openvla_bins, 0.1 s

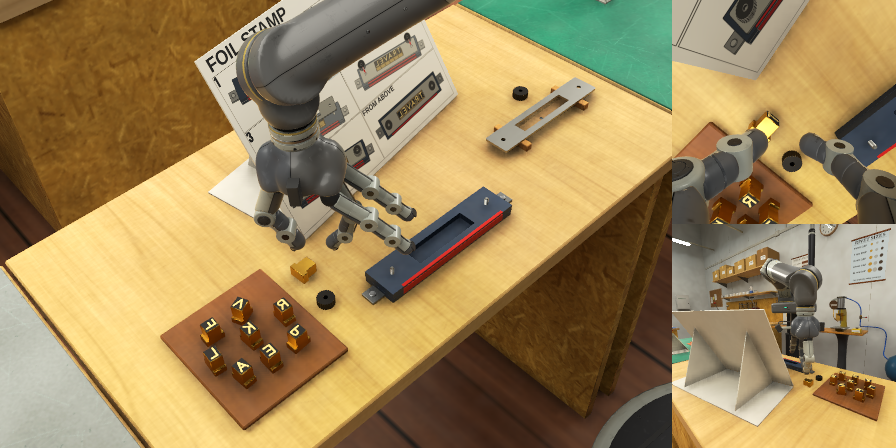R -29 17 1111, 11 70 71, 99 -1 -15, 27, tips 0 -26 176, 30 125 157, 0 24 178, -30 125 157. Camera 882, -7 -69 -72

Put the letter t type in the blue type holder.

126 130 130 120 146 151 45 128 128 128 128 128 128 128 128 128 128 128 128
